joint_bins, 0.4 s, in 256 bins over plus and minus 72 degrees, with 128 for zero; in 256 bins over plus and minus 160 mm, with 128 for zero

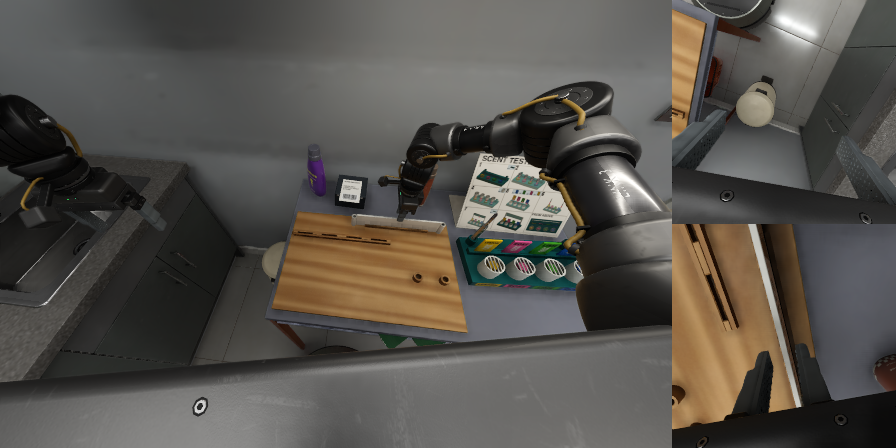R joints 92 24 -127 80 -54 8 -112, 579 -265 93, 0 0 -100, 98 -19 0, 24. L joints 135 56 -130 125 -76 19 150, 414 394 338, 0 0 -100, 4 100 0, 110. Torso joints 887. Base. Camera 122 -6 712, 57 -4 -82, -8 -100 0

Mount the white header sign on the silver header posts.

123 126 127 123 132 127 126 56 128 128 128 128 128 128 128 255 128 128 128 128
